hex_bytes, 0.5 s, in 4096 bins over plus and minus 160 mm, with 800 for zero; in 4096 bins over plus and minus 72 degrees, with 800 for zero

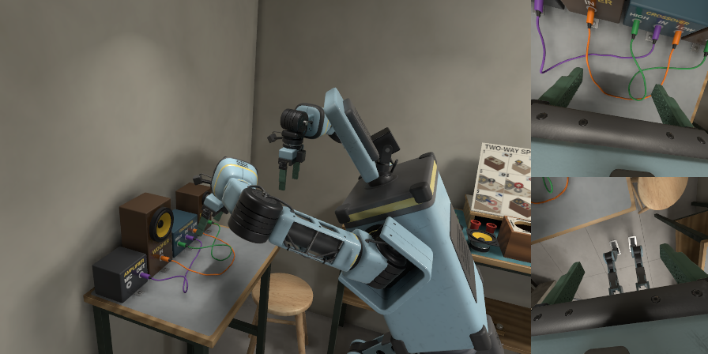R 109 470 1209, 0 100 0, 42 0 91, 110. L -144 579 1073, -33 93 14, 38 -1 93, 100. Camera 742, 2 36 93, 100 -6 0

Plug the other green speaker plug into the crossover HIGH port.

8008008008008008000007DA7F57BE7FF7FC7FF172
